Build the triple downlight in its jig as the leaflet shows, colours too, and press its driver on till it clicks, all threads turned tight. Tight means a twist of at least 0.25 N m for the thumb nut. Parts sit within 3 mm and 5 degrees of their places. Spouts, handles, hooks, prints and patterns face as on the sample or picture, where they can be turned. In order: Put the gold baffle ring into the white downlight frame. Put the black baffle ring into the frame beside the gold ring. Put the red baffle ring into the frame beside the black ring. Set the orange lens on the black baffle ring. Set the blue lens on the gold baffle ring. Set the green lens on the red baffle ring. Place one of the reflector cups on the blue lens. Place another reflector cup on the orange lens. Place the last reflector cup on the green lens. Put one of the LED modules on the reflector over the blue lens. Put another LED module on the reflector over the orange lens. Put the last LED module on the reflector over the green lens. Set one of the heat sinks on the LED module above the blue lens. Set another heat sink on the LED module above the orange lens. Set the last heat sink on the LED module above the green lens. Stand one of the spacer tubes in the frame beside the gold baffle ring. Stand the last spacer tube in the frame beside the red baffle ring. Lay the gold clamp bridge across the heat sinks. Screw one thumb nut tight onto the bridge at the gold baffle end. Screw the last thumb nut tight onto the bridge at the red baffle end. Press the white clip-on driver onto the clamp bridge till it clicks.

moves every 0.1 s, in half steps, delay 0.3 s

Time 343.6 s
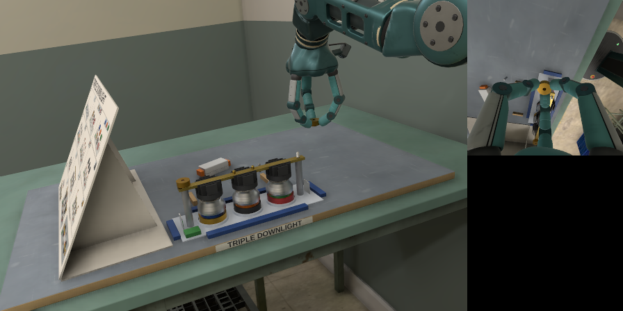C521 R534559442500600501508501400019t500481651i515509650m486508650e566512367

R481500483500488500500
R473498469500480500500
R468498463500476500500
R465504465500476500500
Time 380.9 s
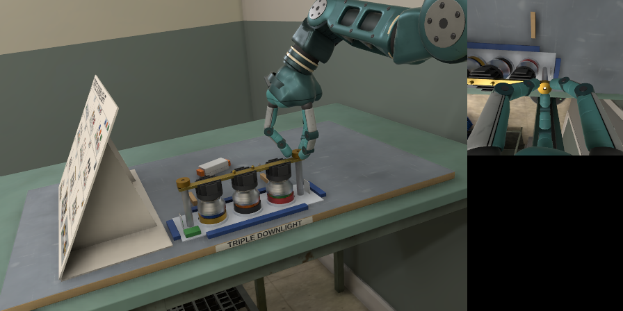C521 R524569431500600499595499469019t500481652i516509652m485509652e568513366

R500498500502544499500
R500498500500522498500i494496497m505496498
R500500502500508498500
Ri495496498m504497499
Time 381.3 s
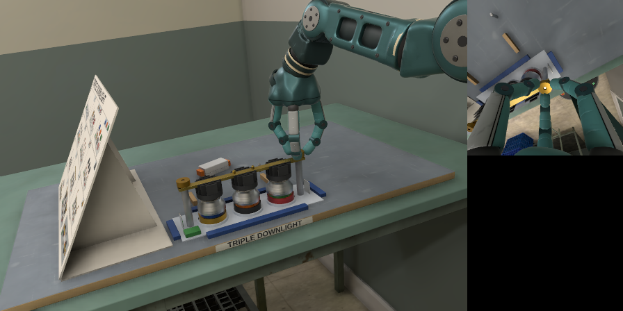C521 R524569431499600500569500427020t500481652i516509652m485509652e568516361

R500498500t500504499i496497499m504497499
Rt500503499i497498499m503498499
Rt500501499i499499499m501499499
R500500500500496500500t500500499i500500499m500500499
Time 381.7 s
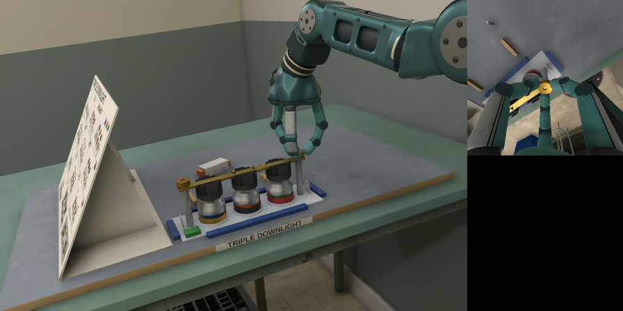C521 R524569431500600500566500425020t500481652i516509652m485509653e568516361

R500500500500486500500t500499500i501501500m499501500
R500498500500472500500t500498500i502501500m498501500
R500498500500450500500t500497500i502501500m497501500
R502498500500428500500t500496500i503502500m496502500
R502500500500404500500m496502500
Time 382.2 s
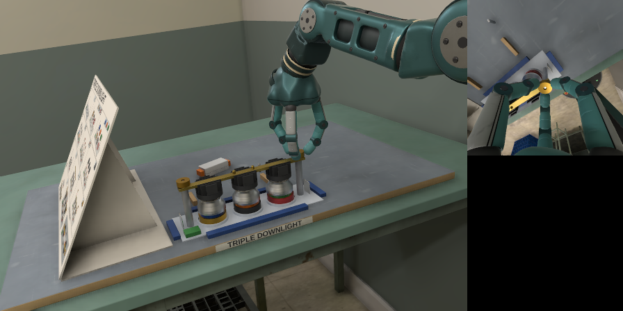C521 R523569431500600500571500430022t500480652i517510652m484509652e568516361

R502500500500388500500
R501500502500382500500t500499500m498501500
R499500504500380500500i501501500
R499500504500382500500
